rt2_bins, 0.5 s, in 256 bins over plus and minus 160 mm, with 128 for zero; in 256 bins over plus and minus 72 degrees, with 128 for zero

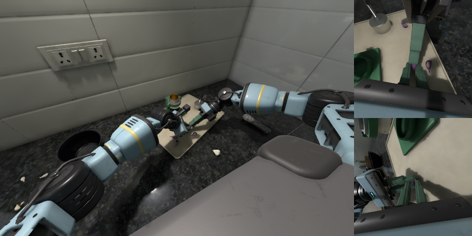R 510 -302 46, 13 76 -64, 13 -65 -75, 14. L 511 -276 30, 11 -67 -74, -96 10 -24, 14. Base. Head -27 45. Camera 168 -37 513, 63 -32 -71, -46 -89 0

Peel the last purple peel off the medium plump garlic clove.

0 128 128 128 128 128 128 224 128 128 128 128 127 129 236 128 128 128 128 128
